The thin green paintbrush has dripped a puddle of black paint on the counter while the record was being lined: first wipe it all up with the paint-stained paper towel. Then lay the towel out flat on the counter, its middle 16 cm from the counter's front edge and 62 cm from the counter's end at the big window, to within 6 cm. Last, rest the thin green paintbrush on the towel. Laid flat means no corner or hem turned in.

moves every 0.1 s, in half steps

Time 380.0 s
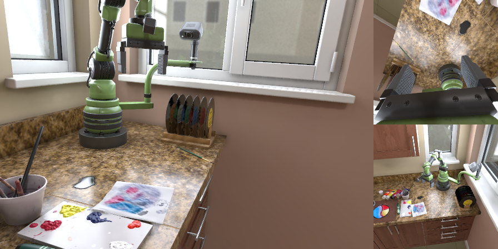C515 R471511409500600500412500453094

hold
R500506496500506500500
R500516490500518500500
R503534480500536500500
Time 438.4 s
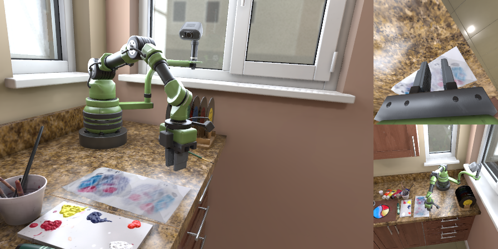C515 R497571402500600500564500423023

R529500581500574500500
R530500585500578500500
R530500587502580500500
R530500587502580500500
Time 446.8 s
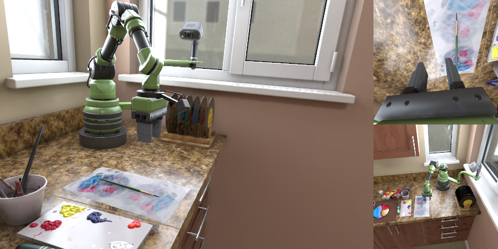C515 R478552404500600499464499407038

R513466529
hold
hold
hold
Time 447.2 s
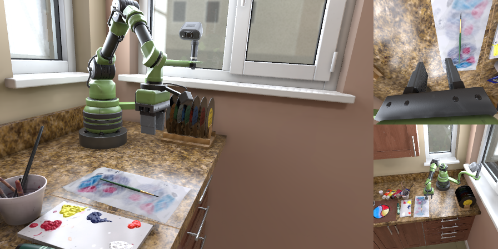C515 R479549407500600500464500407038

R500500500
hold
hold
hold
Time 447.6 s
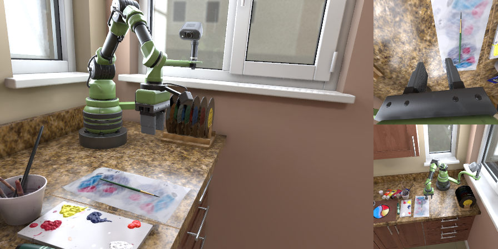C515 R479549407500600500464500407038

hold
hold
hold
hold
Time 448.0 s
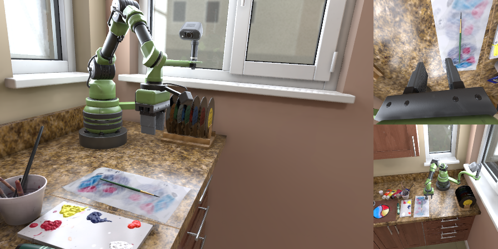C515 R479549407500600500464500407038

hold
hold
hold
hold
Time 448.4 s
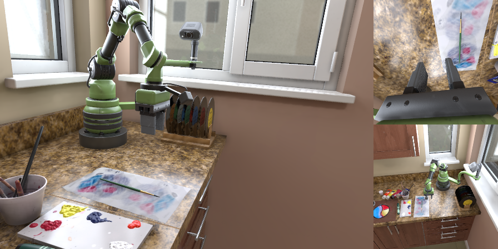C515 R479549407500600500464500407038

done
